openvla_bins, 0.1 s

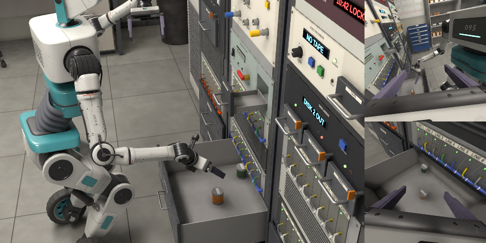R 116 204 2017, 47 34 82, 76 32 -57, 128. L -154 -374 2063, 10 81 -58, -99 9 -4, 128. Camera 1471, -4 -85 -53

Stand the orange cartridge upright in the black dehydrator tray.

128 133 131 128 128 128 255 128 134 131 128 128 128 255
